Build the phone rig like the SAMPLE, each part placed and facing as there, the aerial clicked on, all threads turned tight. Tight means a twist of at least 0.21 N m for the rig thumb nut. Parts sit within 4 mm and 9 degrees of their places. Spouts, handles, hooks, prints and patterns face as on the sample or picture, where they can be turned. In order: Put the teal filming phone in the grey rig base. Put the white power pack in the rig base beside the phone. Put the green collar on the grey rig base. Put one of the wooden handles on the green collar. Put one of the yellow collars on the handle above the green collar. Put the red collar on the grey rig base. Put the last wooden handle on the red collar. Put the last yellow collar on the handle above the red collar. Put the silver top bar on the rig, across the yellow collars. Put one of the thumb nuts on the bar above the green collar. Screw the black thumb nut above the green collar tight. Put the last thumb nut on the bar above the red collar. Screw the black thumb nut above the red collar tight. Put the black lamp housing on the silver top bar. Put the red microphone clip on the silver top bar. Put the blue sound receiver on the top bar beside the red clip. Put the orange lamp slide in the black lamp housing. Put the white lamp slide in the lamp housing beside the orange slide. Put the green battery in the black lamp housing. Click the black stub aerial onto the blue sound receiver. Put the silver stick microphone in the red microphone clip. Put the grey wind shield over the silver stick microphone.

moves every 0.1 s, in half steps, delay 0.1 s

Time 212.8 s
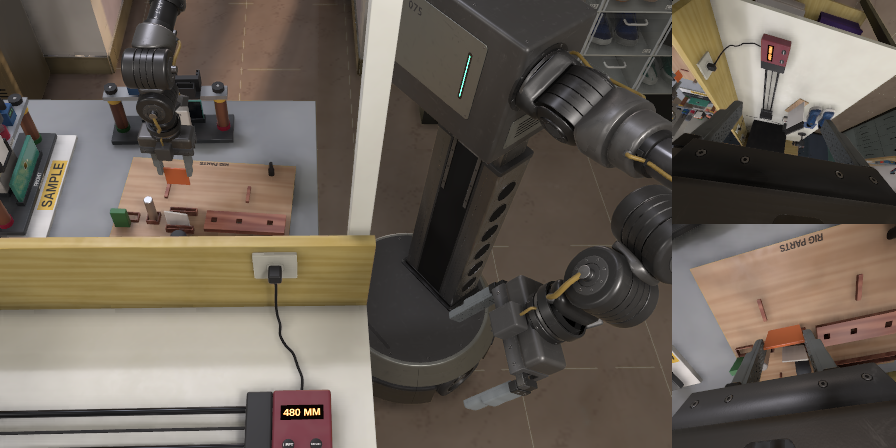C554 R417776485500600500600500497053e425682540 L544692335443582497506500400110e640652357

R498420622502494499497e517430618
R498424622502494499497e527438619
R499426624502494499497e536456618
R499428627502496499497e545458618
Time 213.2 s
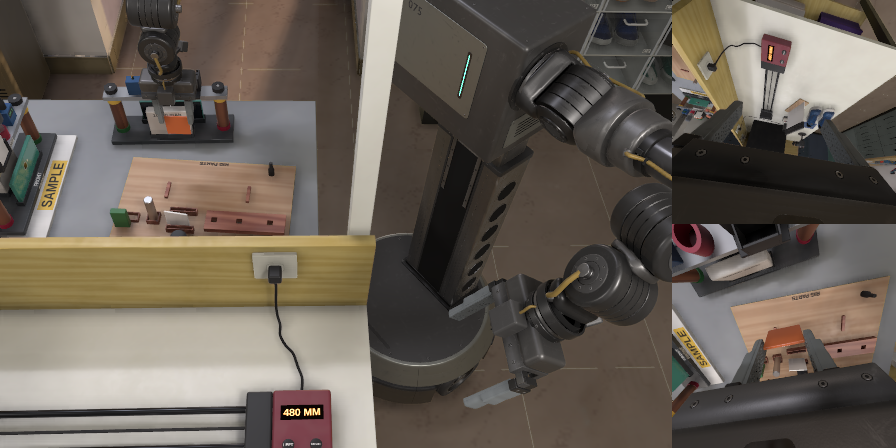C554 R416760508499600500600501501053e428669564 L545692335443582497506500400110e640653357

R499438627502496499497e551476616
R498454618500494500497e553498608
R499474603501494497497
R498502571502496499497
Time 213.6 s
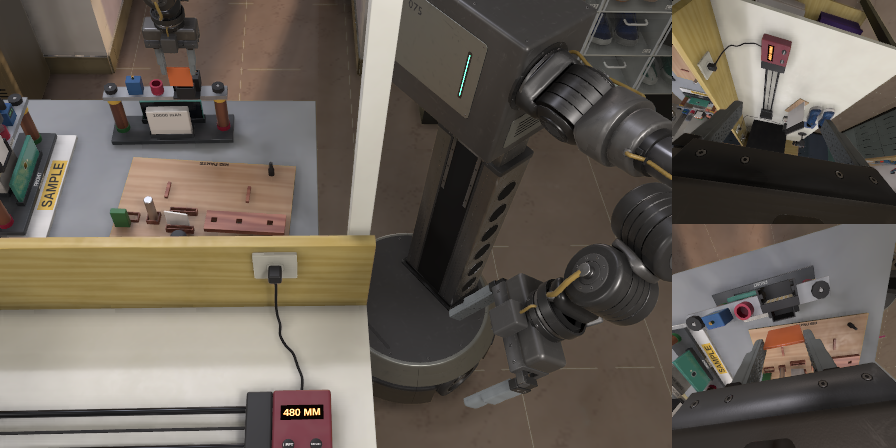C554 R416747533499600499600501505053e438664588 L545691335443582497506500400110e640653357

R498522536502498499497
R498522513502500499497
R499508503502500499497
R500500500501500502497
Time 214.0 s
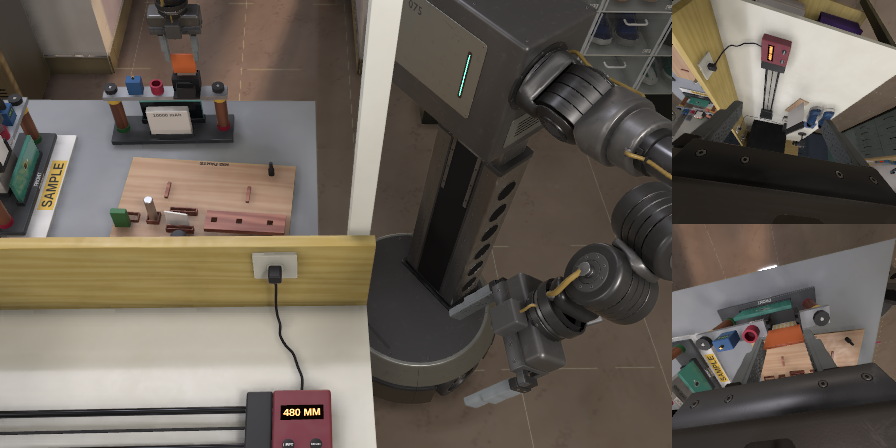C554 R416749543500600500600500507053e442668595 L544691335443582497506500400110e640653357

R500500500501500502497
R500500500500500500497
R500500500500500500497
R501504497
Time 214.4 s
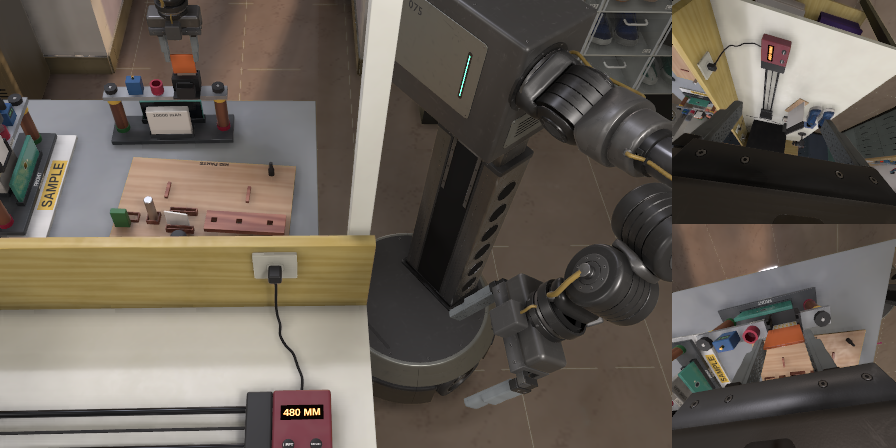C554 R416749543500600500600500507053e442668595 L545691335443582497506500400110e640653357

R501506497503500501500
R502508499503500501497
R500510500500500500497
R500512500500500500497
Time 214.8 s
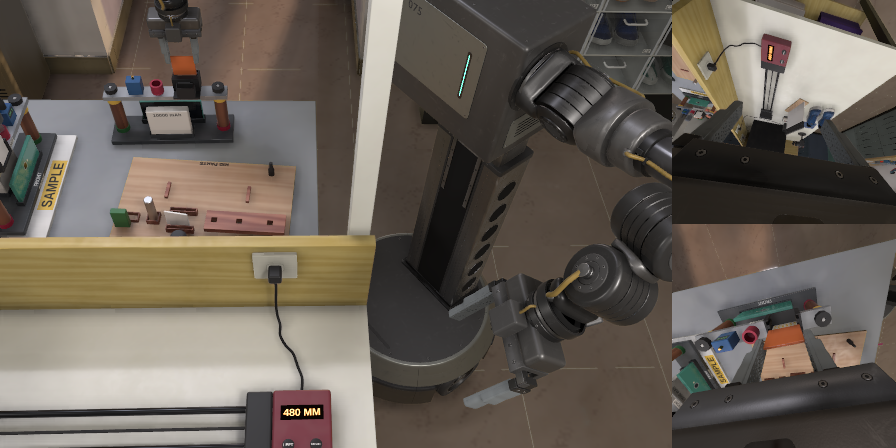C554 R416750542500600501600500507053e441667594 L544691335443582497506500400110e640653357

R500512500
R500512500
R500512500500500500497
R500512500
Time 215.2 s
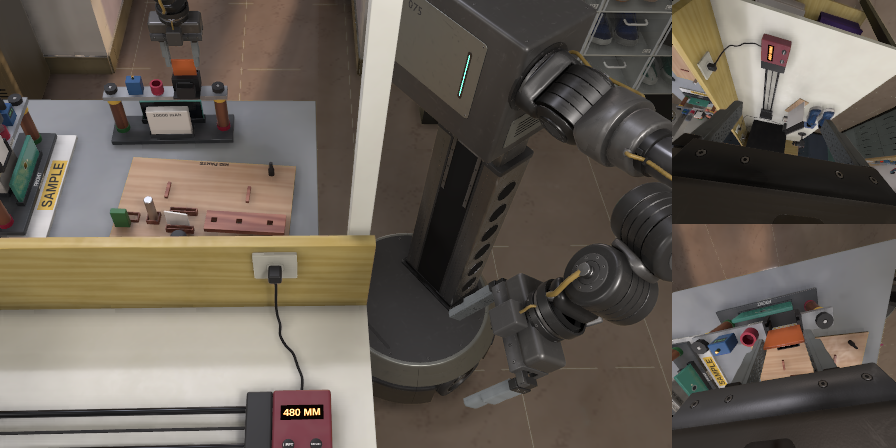C554 R416753542500600501600500507053e441668594 L544691335443582497506500400110e640653357

R500512500
R500510500
R500510500
R500512500
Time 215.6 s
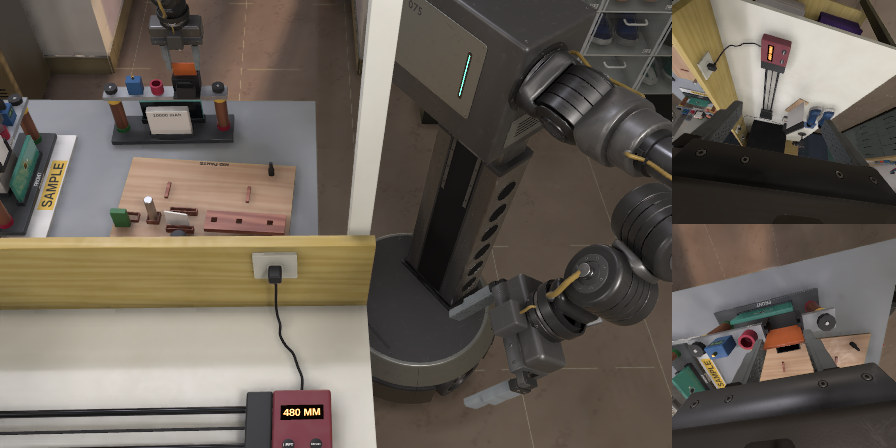C554 R416755542500600501600500507053e440669593 L544691335443582497506500400110e640653357

R501512502
R502512499
R502510499
R500510500
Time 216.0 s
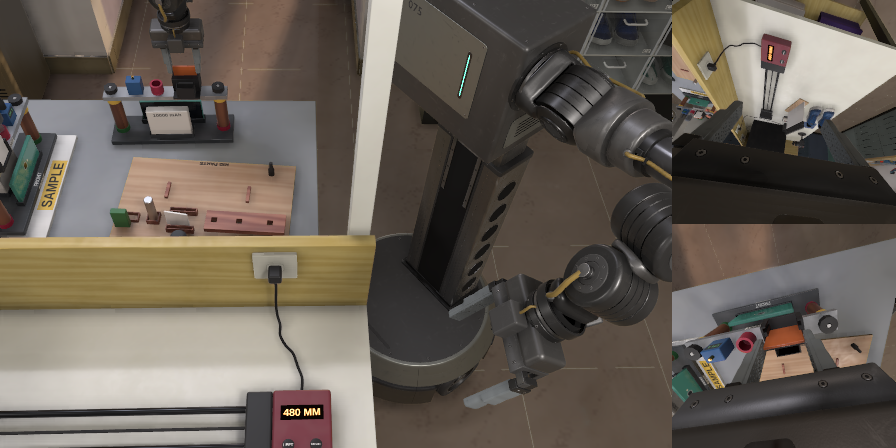C554 R416758542500600501600500507053e440670593 L544691335443582497506500400110e640653357

R500508500
R500506500
hold
hold
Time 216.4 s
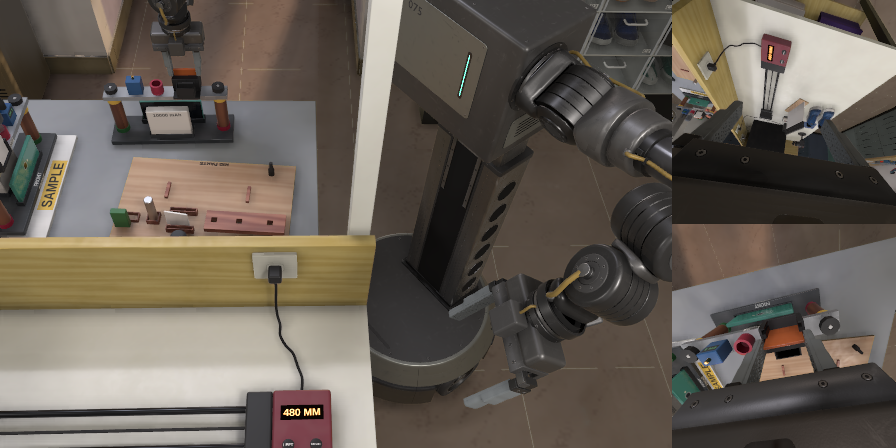C554 R416759542500600501600500507053e440670593 L545691335443582497506500400110e640653357

R500500500500500500511
hold
hold
hold
R500488500
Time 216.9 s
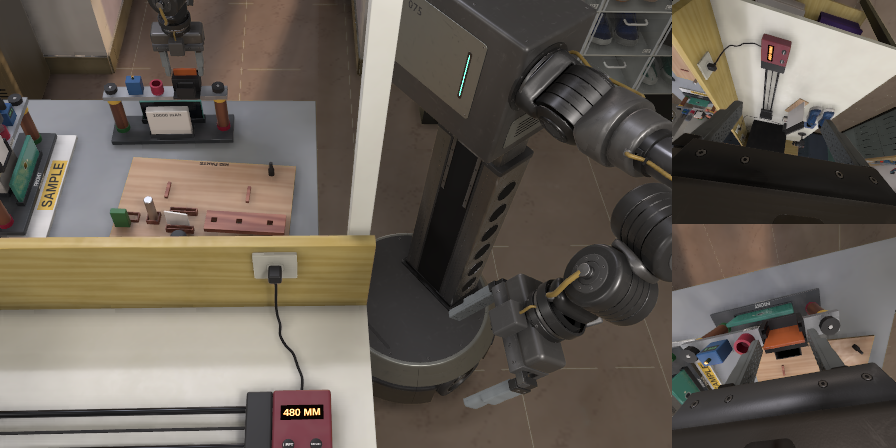C554 R416759542500600501600500507064e440670593 L544691335443582497506500400110e640653357

R500468500
R500462481
R502474452499504498500e481472465
R503496415499506498500
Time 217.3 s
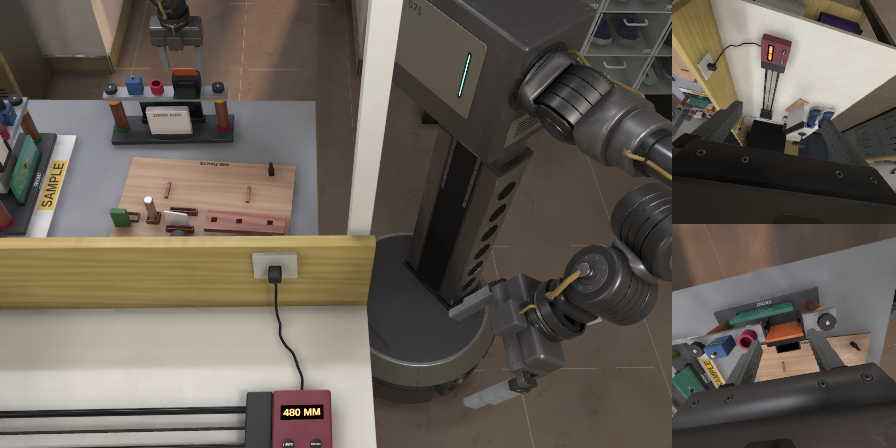C554 R416755541499600501600500507064e440669593 L544691335443582497506500400110e640653357

R500518383500510500500
R504534365500510500500
R504540358500510500500
R504542362498510501500e465510363
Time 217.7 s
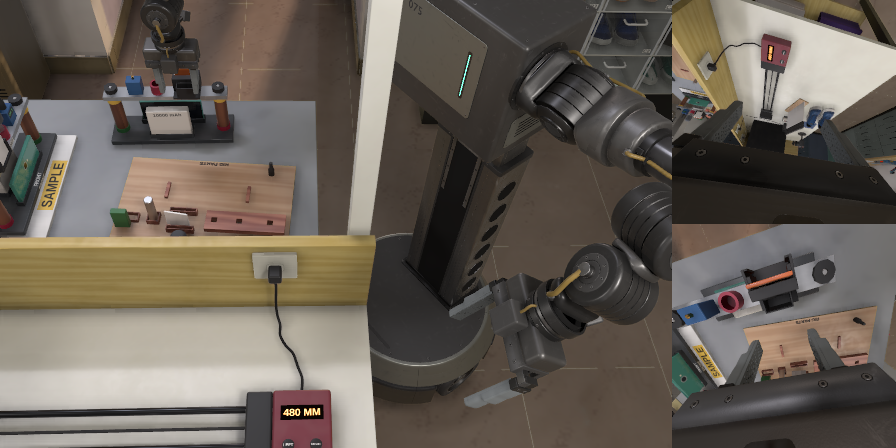C554 R416757520500600501600500501064e431665573 L545691335443582497506500400110e640653357

R504544362498512501500e474516359
R504546365497512499500e485524362
R503548363497512499500
R503554368498510501500
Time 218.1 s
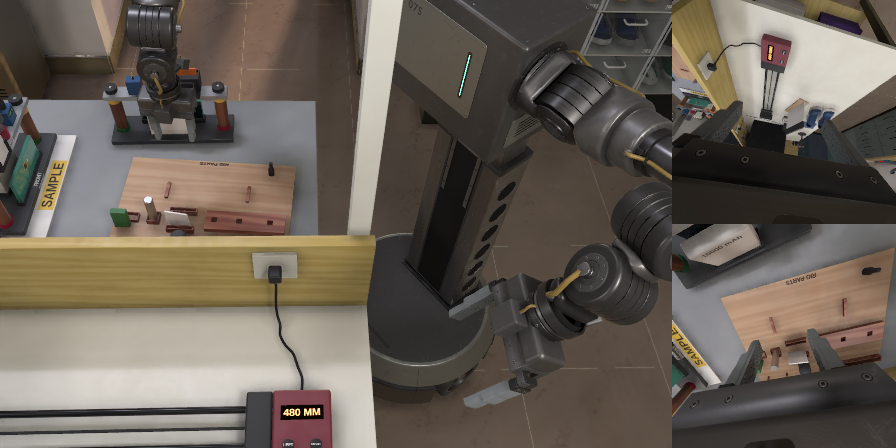C554 R417766492500600501600500493064e425668545 L544691335443582497506500400110e640652357

R502564375498510501500
R503568403
R500562442498504501500
R498544473
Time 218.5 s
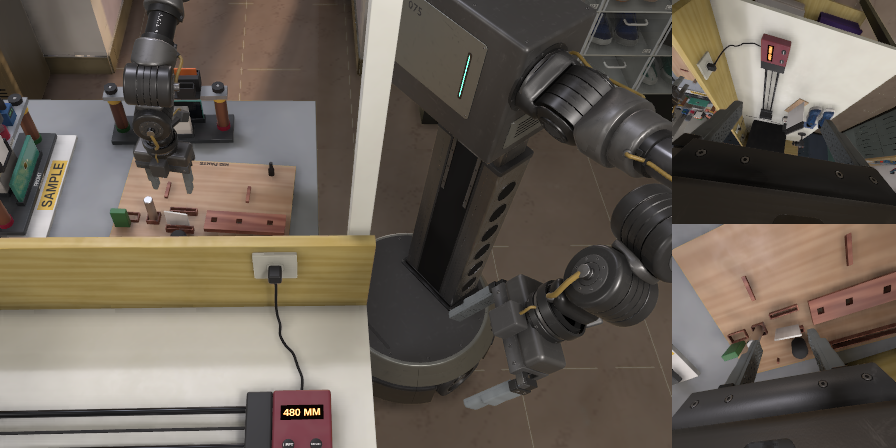C554 R418778467501600500599499486064e427678519 L544692335443582497506500400110e640653357

R497520495
hold
hold
hold
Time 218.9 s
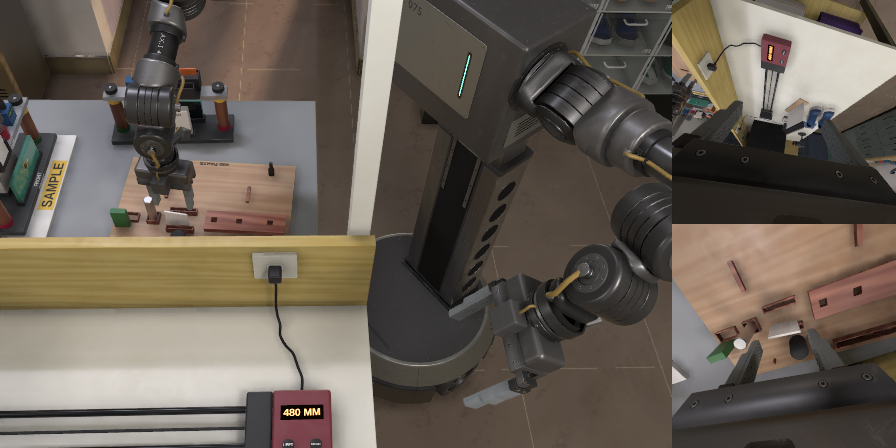C554 R418784464500600500599500486064e428683515 L544691335443582497506500400110e640653357

R499524498
R499546498
R501554502
R498540501500502500497e505522485
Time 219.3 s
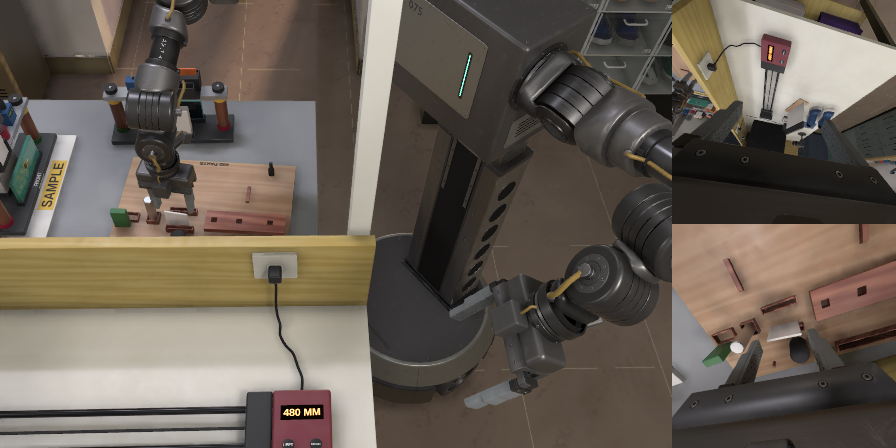C554 R418788464500600500599500486064e429686514 L545691335443582497506500400110e640653357

R500522500500502500497
hold
R501500502
R499500503500500500497
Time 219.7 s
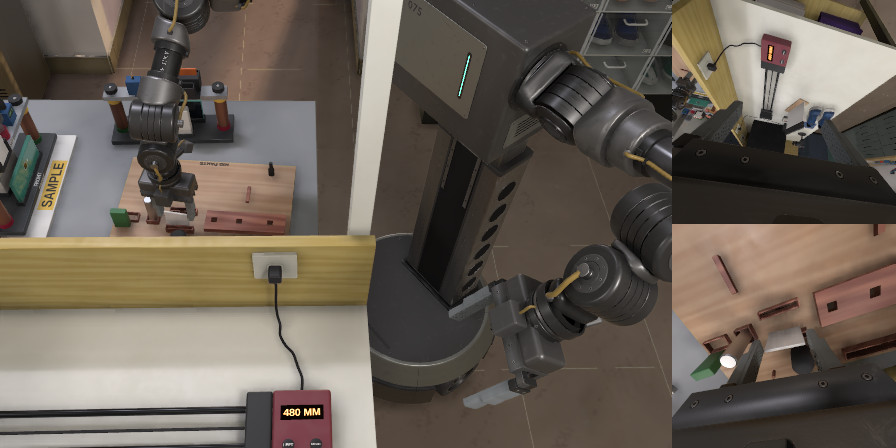C554 R418794464500600500599500485061e430689513 L544691335443582497506500400110e640653357

hold
R500500500500500500497
hold
R502498499500500500497
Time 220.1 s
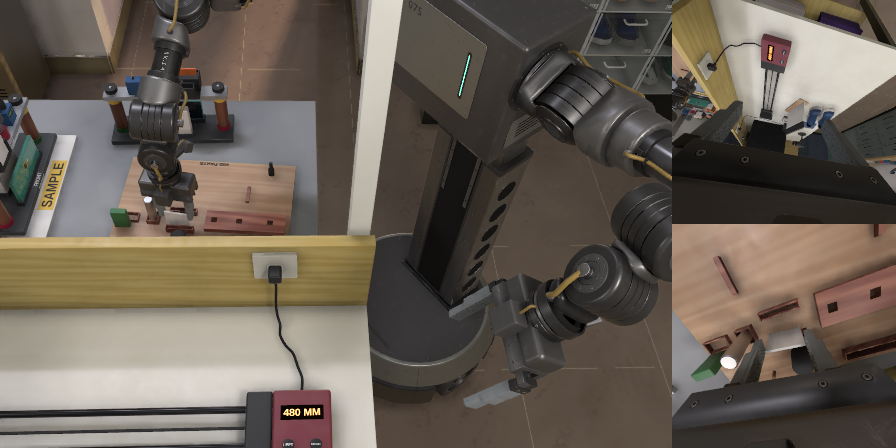C554 R418794464500600500599500485055e430689513 L544691335443582497506500400110e640653357

hold
R500500500500500500497
R498500501
R498498501500498500497
R500482500500500500497
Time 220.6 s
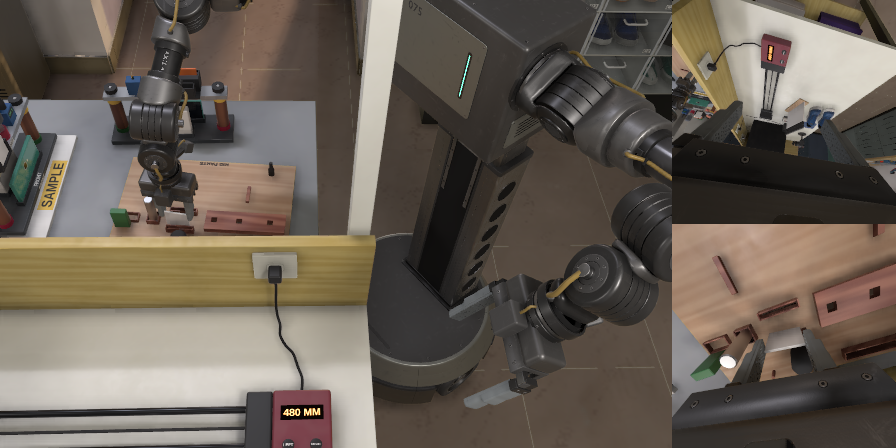C554 R418794464500600500599500485053e430689513 L544691335443582497506500400110e640653357

R500462504500500500497
R500436519500498500497
R500418539500496500497
R499412568500496500497
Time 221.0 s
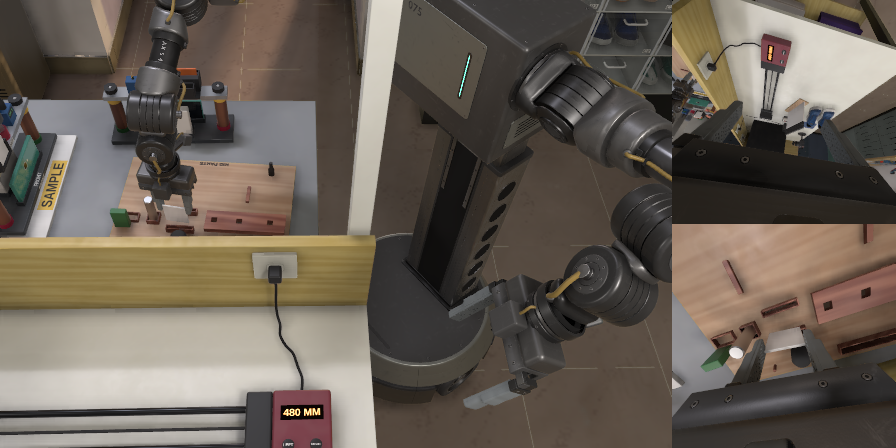C554 R418787465500600500599500486053e428684516 L544691335443582497506500400110e640653357

R498418594500494500497e483434601
R497426611500492500497
R496430619500492500497
R497436620502492499497
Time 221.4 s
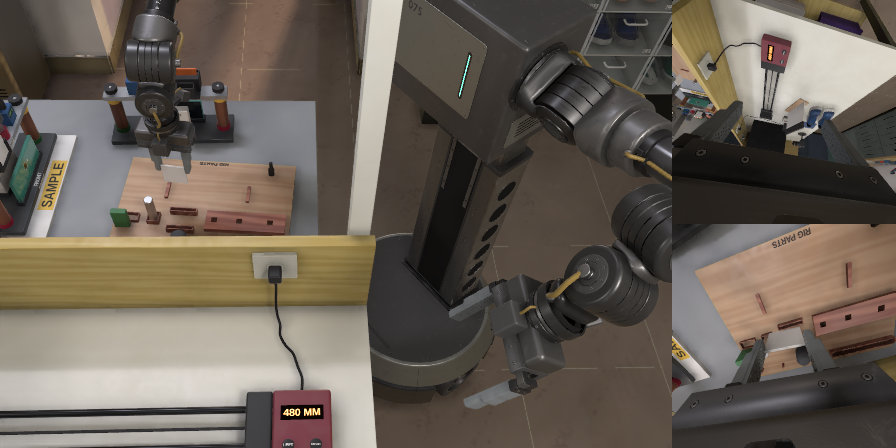C554 R417770482499600499599501490053e425671535 L544691335443582497506500400110e640653357

R497438620502492499497
R497440620502490499497
R497440620502490499497e530474622
R498440622502492499497e539476621
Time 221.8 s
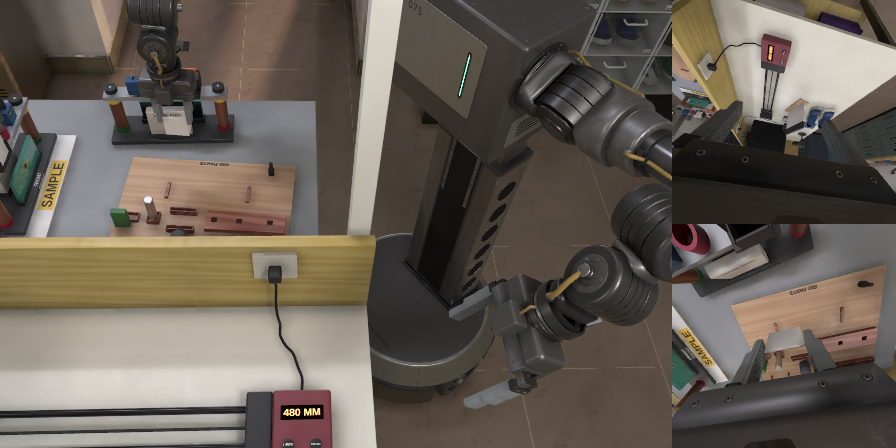C554 R417757506499600500600501496053e428664561 L544691335443582497506500400110e640653357

R498442622502492499497
R497450623502492499497
R495460621502490499497e552514604
R496488603502492499500e546518585
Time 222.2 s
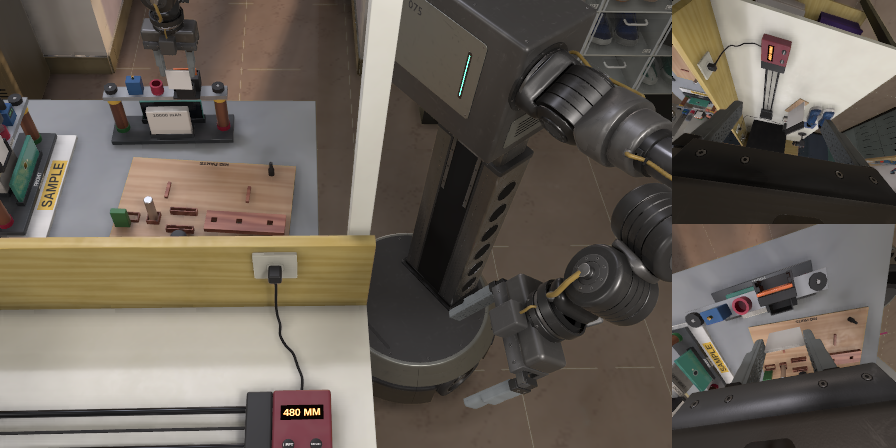C554 R416745530499600500600501502053e437662585 L545691335443582497506500400110e640653357

R498514578502494499500e534520557
R499532545e517516529
R499534517
R499522503
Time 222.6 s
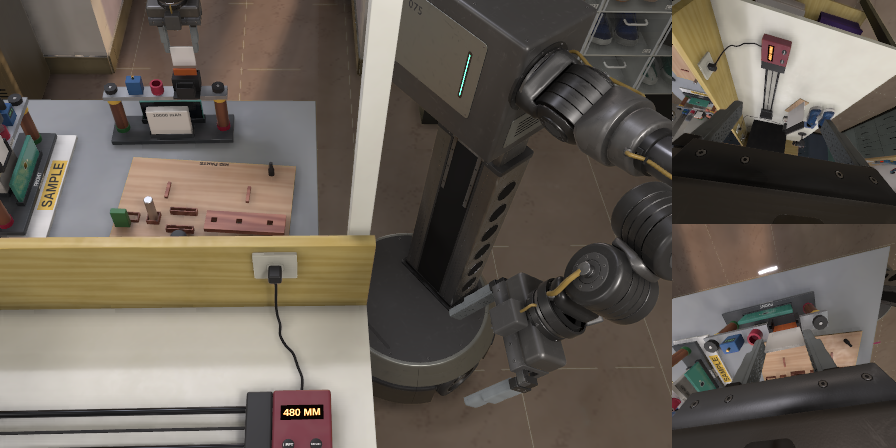C554 R416746547500600500600500506053e444666598 L545691335443582497506500400110e640653357

R500508500
hold
hold
R500500500
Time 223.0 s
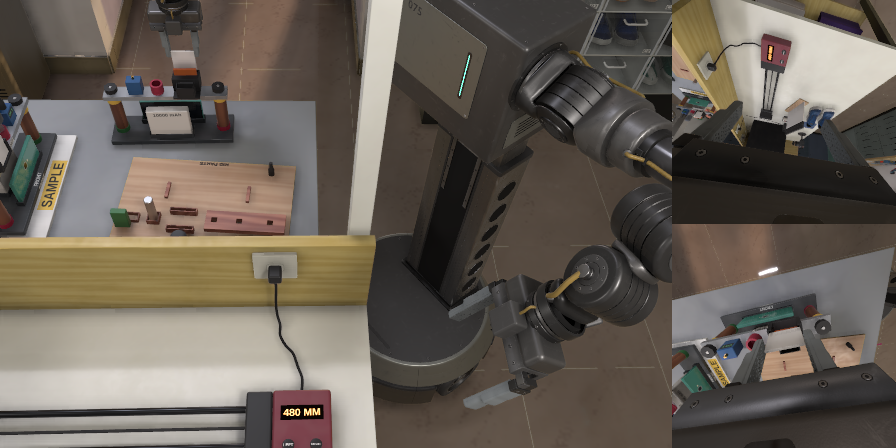C554 R416749547500600500600500506053e444667598 L544691335443582497506500400110e640653357

R499504498
R501508497500500500497
R502510499
R500510500
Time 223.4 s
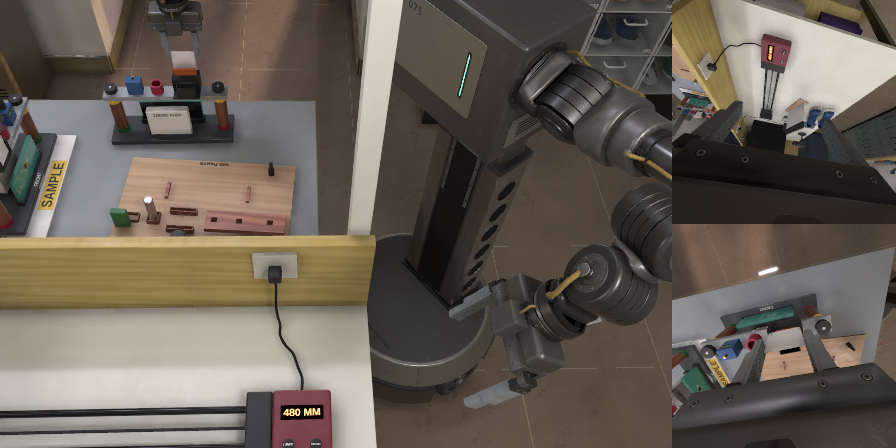C554 R416750547500600500600500506053e444667598 L544691335443582497506500400110e640653357

R500510500
R500512500
R500512500
R500512500
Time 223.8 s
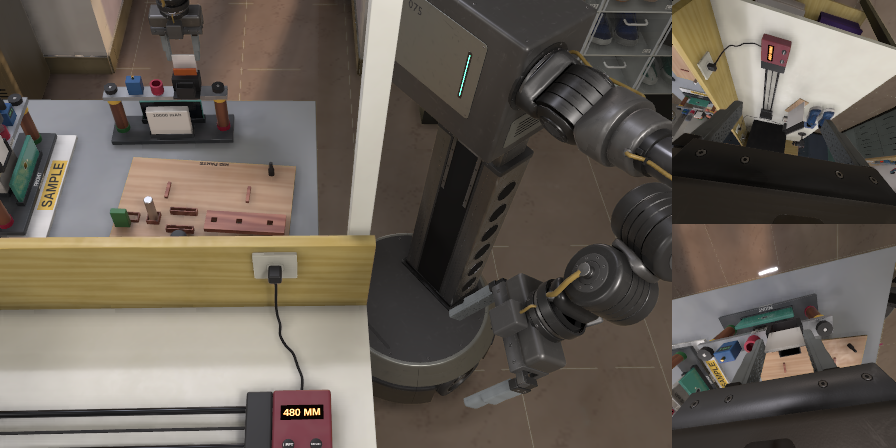C554 R416752547500600500600500506053e443667597 L544691335443582497506500400110e640653357

R500510500
R500510500
R500512500
R500512500
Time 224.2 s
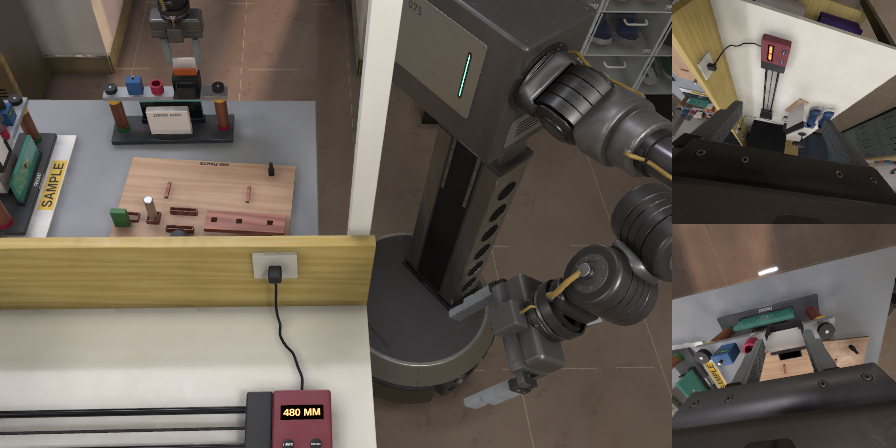C554 R416755547500600500600500506053e443668597 L544691335443582497506500400110e640653357

R500512500
R501510502
R501510502
R500512500
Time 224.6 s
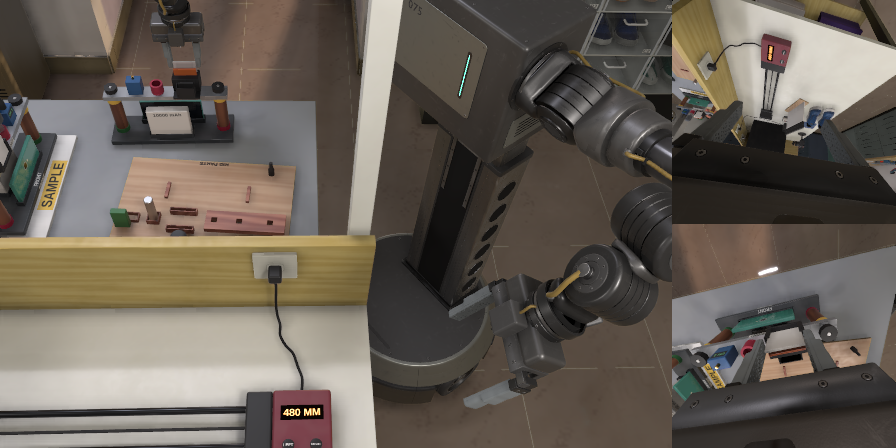C554 R416757547500600500600500506053e443669597 L544691335443582497506500400110e640653357

R500512500
R500510500500500500497
R500504500500500500497
hold
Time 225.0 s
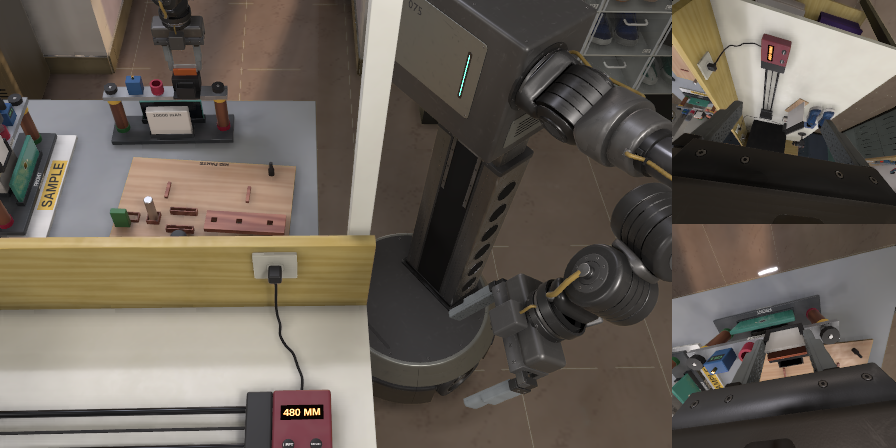C554 R416759547500600500600500506053e443669597 L544691335443582497506500400110e640653357

hold
hold
hold
R500500500500500500497
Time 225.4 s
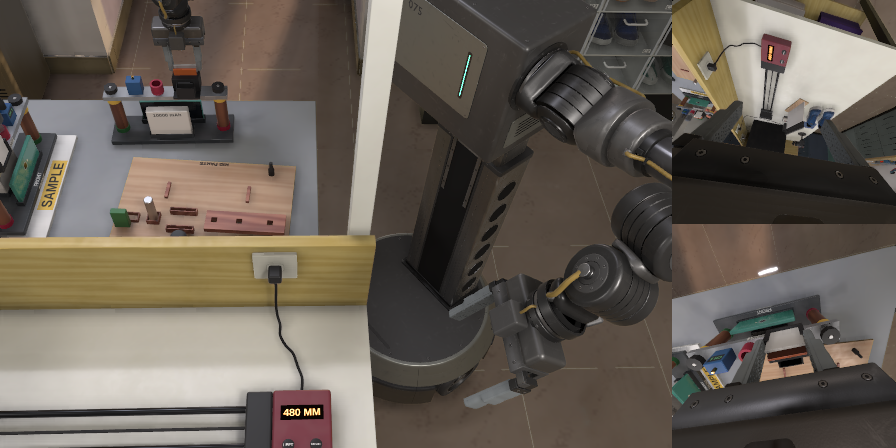C554 R416759547500600500600500506053e443669596 L544691335443582497506500400110e640653357

R500500500500500500497
R500500500500500500497
R500500500500500500511
hold
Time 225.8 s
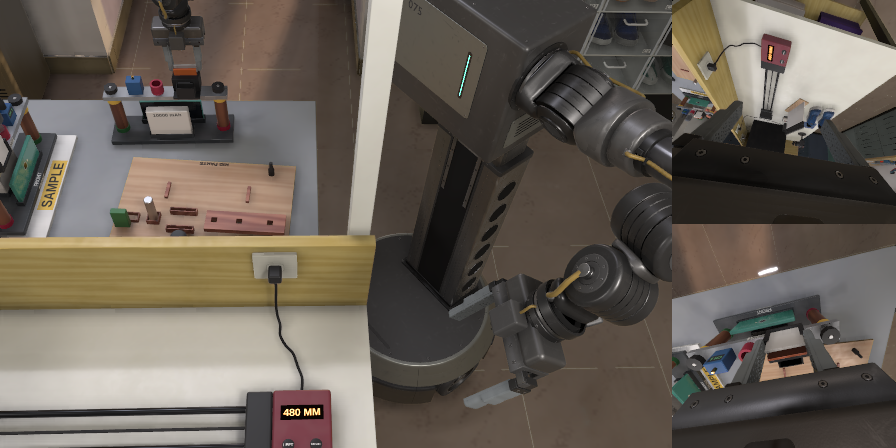C554 R416759547500600500600500506053e443669596 L544691335443582497506500400110e640653357

hold
hold
R500486500
R500464500
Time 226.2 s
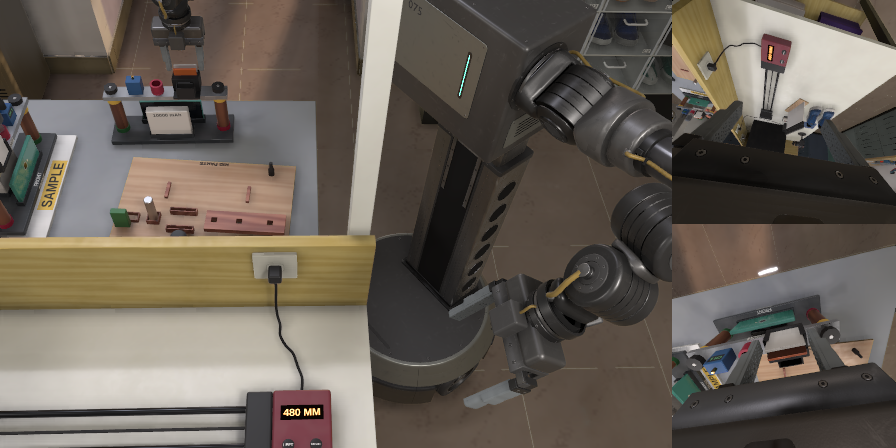C554 R416759547500600500600500506064e442669596 L544691335443582497506500400110e640653357

R497450488500488500500
R492456470500468500500
R482472450503446501497
R476492435505432501500
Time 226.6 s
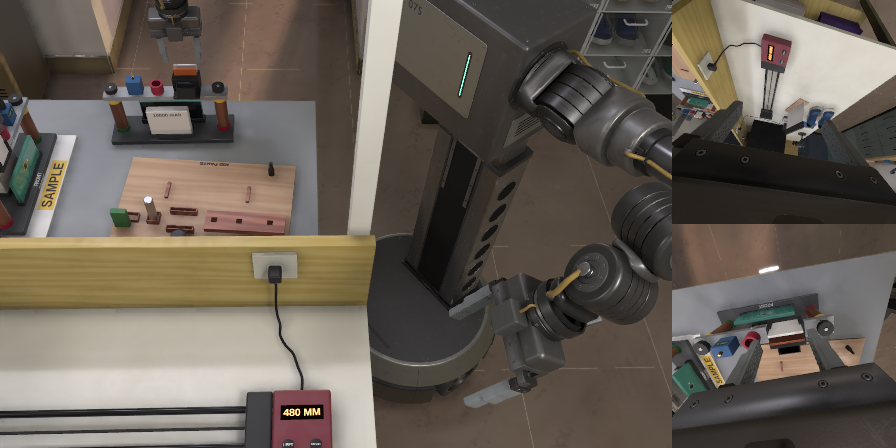C554 R415751545500600500599500516064e442667595 L545691335443582497506500400110e640653357

R470508427505422501500e460468417
R471518424504420502497e465476421
R472522426502420503500e468484419
R472526426502420503497e471500424
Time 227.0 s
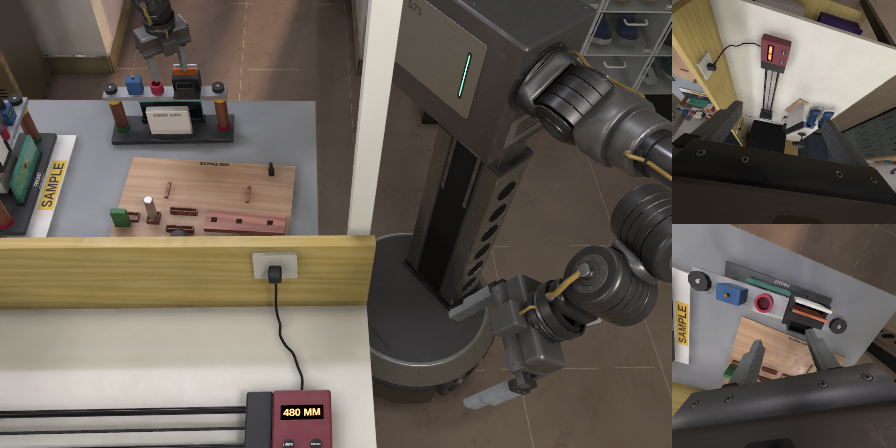C554 R409752530498600503578499563058e434661580 L544691335443582497506500400110e640652357

R470528427500418504500e474516429
R471528424500420504497
R471528424501420506500e481522437
R470526422500420507500
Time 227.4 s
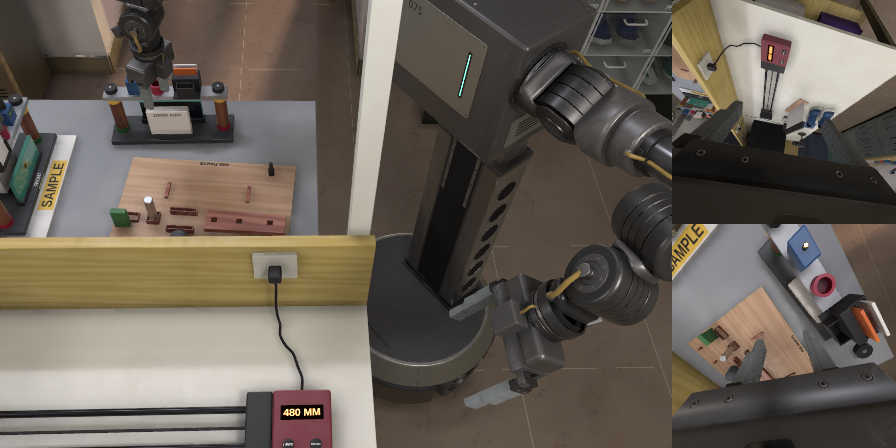C554 R404757516494600502532500595052e429662565 L544691335443582497506500400110e640653357

R471528424499420505500
R473526423498418504500
R473526423498418504500e491526442
R471526424497420507497
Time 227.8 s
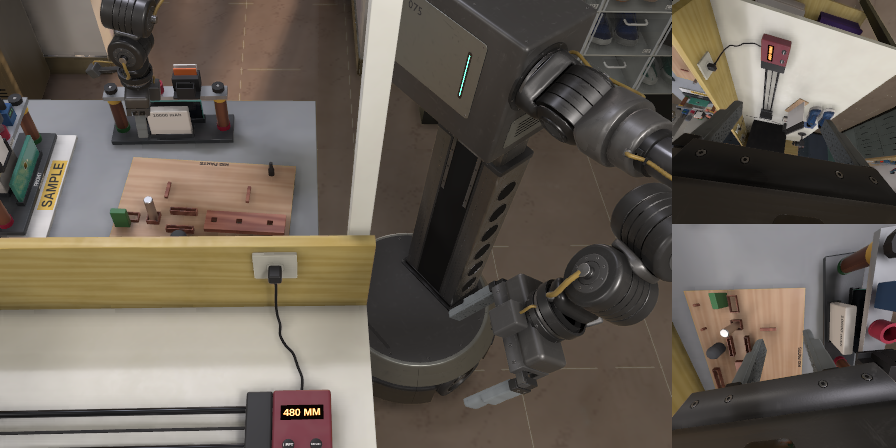C554 R398763500491600498476500597052e426666551 L544691335443582497506500400110e640653357

R473528423496420505497
R474528425496420505497
R473528423496420505500
R475532422495418503500e504536428
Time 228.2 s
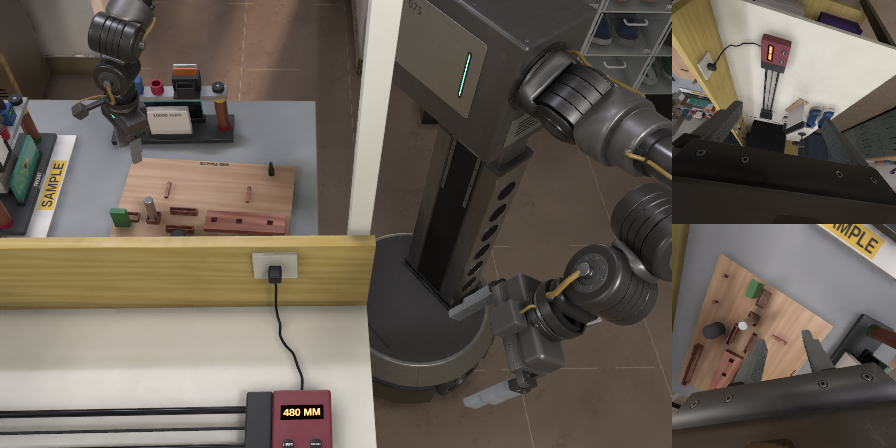C554 R392769484491599491428500569049e425670538 L544691335443582497506500400110e640652357

R476536424495420503500e506548424
R478546427497424502500e518560413
R480548440497436502500e522558415
R487548459497456502500e519554435
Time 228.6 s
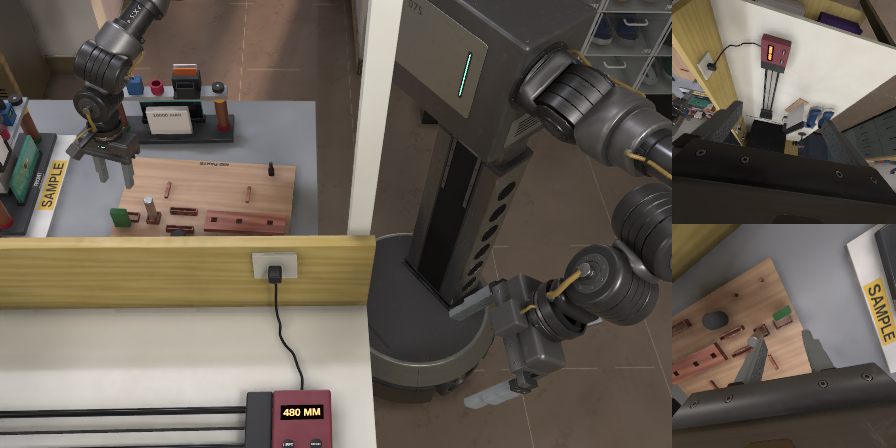C554 R387776469497599484402500520049e427679521 L544691335443582497506500400110e640652357

R492532479497476502500e512536465
R499516494
R498504501
hold
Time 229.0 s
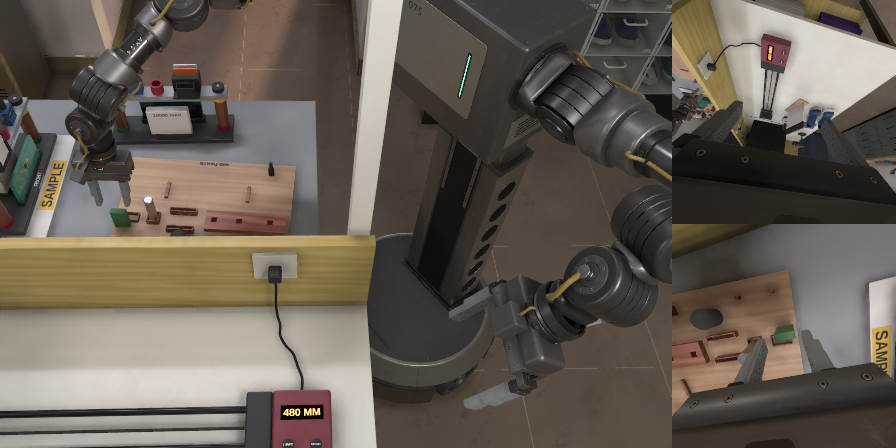C554 R385783463500598482400500499049e430687512 L544692335443582497506500400110e640653357

hold
R500524500
R502546499
R502554499
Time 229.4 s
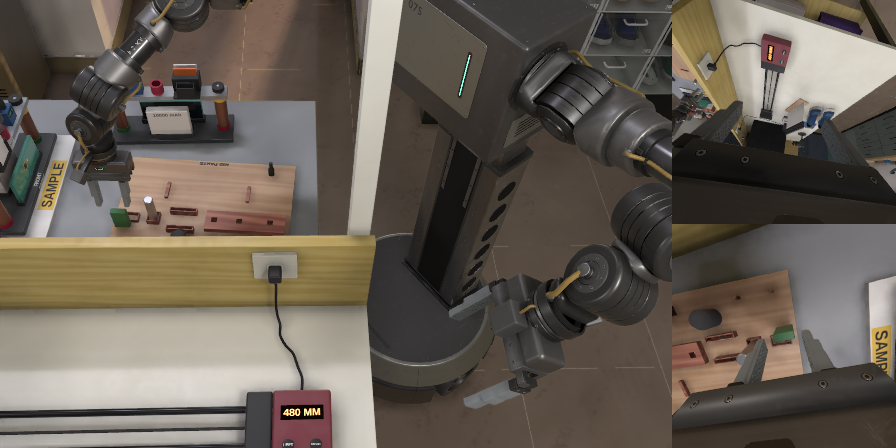C554 R385785463500598482400500499049e430689512 L544691335443582497506500400110e640652357

R499540498500500500480
R498522501
hold
hold
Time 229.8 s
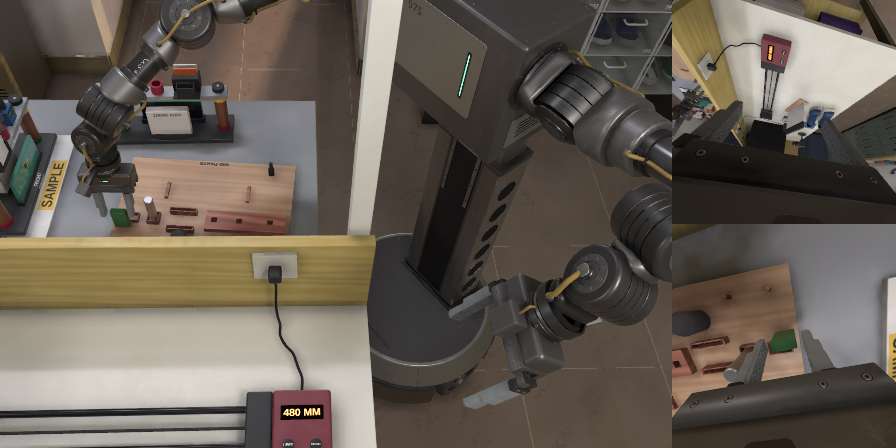C554 R385794463500598482400500499044e433696508 L544691335443582497506500400110e640653357

R500500500500500500492
R500500500
R500496500
R500480500500500500504
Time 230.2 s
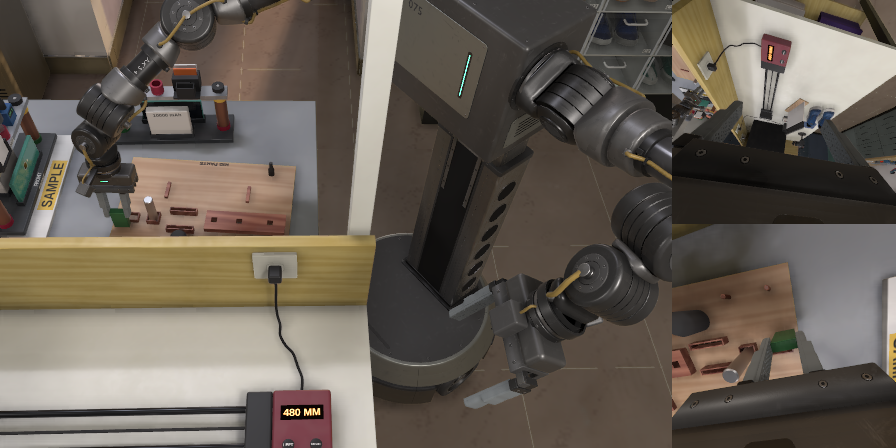C554 R385794463500598482400500499033e433696508 L544691335443582497506500400110e640653357

R502460503
R510434524
R523418551
R534412580500498500500
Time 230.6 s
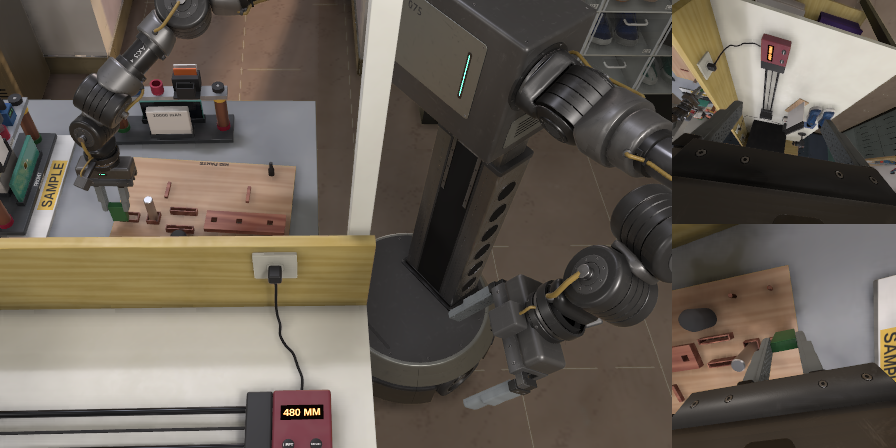C554 R386787464500598483400500499033e430689513 L544692335443582497506500400110e640653357

R542420598
R547428610501496497500
R550434615
R551440616
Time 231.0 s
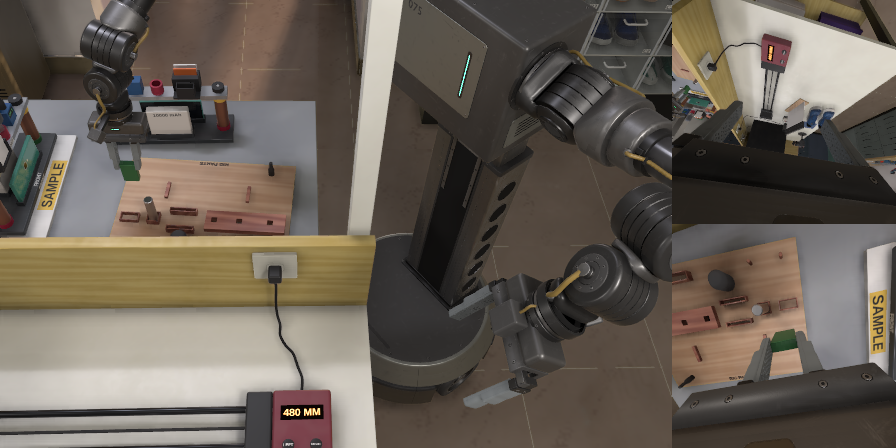C554 R394770482500598482400499498034e425674541 L544691335443582497506500400110e640653357

R551442616501498497500
R552442618
R552442618502496499500
R553444620e551486625
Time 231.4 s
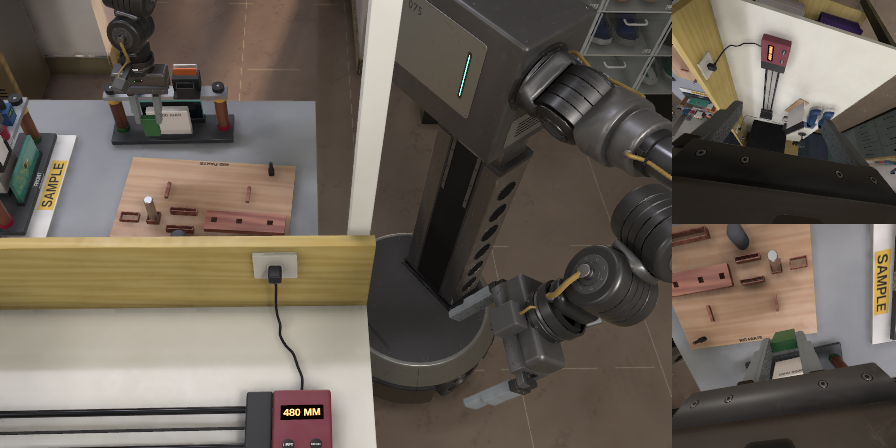C554 R404758505500598482400500496034e429667568 L544691335443582497506500400110e640653357

R551450616
R545466603501498497500
R536482583
R522504552
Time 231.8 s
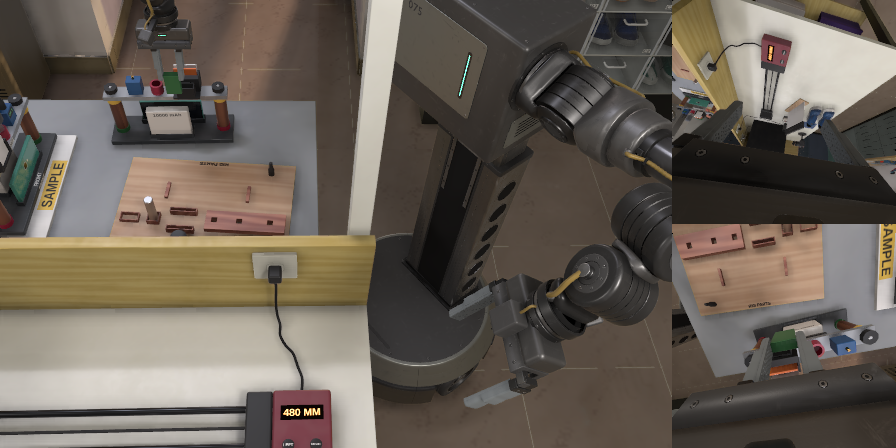C554 R414748528501598482400500494034e440667593 L545691335443582497506500400110e640653357

R510520524
R502520508
hold
hold
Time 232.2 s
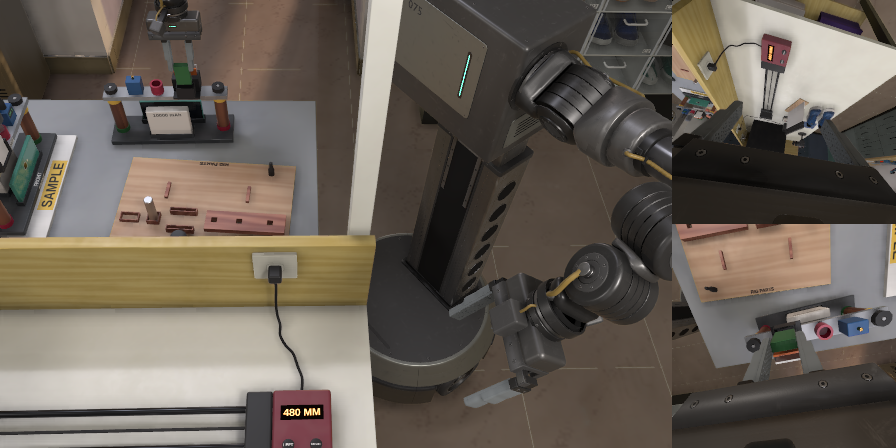C554 R416750535502599483400500494034e444670599 L544691335443582497506500400110e640653357

hold
hold
R501502497
R501504497
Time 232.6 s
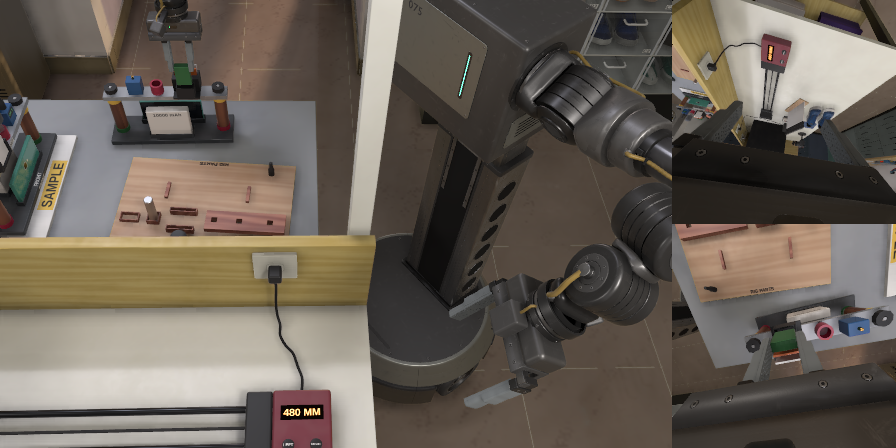C554 R417750535501599483400500494034e444670599 L545691335443582497506500400110e640653357

R501508497
R500510500
R501510502
R501510502
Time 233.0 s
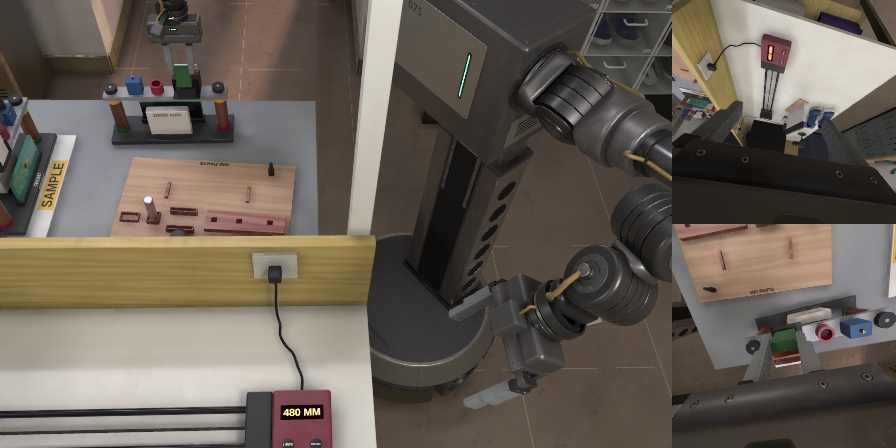C554 R417752534502599483400501494034e444670598 L544691335443582497506500400110e640653357

R500512500
R500512500
R500510500
R500510500
